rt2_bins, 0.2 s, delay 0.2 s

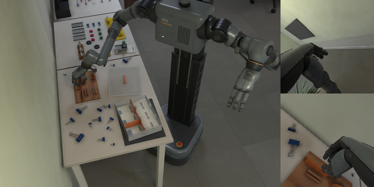R 450 -495 113, 0 0 -100, 76 -66 0, 15, tips 16 31 123, 25 62 124, 6 63 125, -13 40 66. L 419 437 501, 0 0 -100, -100 0 0, 96, tips 17 13 122, 29 -106 123, 6 -107 125, -18 -107 121. Base. Camera 1275 520 1383, -56 -37 -74, -53 85 -3

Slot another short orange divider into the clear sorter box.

0 128 128 128 128 128 128 216 128 128 128 128 128 128 128 128 128 128 128 128 128 128 128 128 128 128 0 128 128 128 128 128 128 128 128 128 128 128 128 128 128 128
